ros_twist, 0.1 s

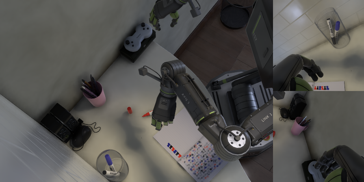R 438 -112 285, 0 0 -100, 100 0 0, 36, tips 15 21 124, 21 72 126, 4 72 125, -12 73 122, -27 75 110. L 507 204 156, 0 3 -100, -45 -89 -3, 36, tips 15 -22 125, 23 -72 126, 6 -72 125, -10 -40 66, -21 -39 60. Camera 531 564 1259, 4 -40 -91, -99 12 -10

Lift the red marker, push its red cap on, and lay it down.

right_twist: {linear: {x: 0.000, y: -0.005, z: 0.000}, angular: {x: 0.00, y: 0.00, z: 0.00}}
right_gripper: {position: 0.036}
right_thumb: {thumb_x: 0.000, thumb_y: 0.000, thumb_z: 0.000}
right_index: {index_x: 0.000, index_y: 0.000, index_z: 0.000}
right_middle: {middle_x: 0.000, middle_y: 0.000, middle_z: 0.000}
right_ring: {ring_x: 0.000, ring_y: 0.000, ring_z: 0.000}
right_little: {little_x: 0.000, little_y: 0.000, little_z: 0.000}
left_twist: {linear: {x: 0.006, y: -0.071, z: -0.073}, angular: {x: 0.04, y: -0.03, z: 0.69}}
left_gripper: {position: 0.036}
left_thumb: {thumb_x: 0.000, thumb_y: 0.000, thumb_z: 0.000}
left_index: {index_x: 0.000, index_y: 0.000, index_z: 0.000}
left_middle: {middle_x: 0.000, middle_y: 0.000, middle_z: 0.000}
left_ring: {ring_x: 0.000, ring_y: 0.000, ring_z: 0.000}
left_little: {little_x: 0.000, little_y: 0.000, little_z: 0.000}
